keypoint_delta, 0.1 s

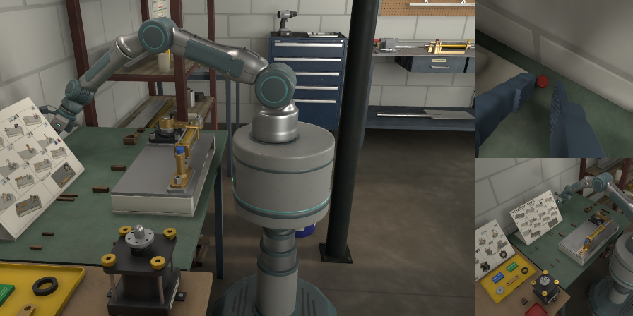R -708 563 1345, -59 79 -16, -18 7 98, 28. Base. Camera 1441, 0 41 91, 100 0 0

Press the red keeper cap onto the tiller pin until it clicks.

R496508496501501499499499499 B500500500
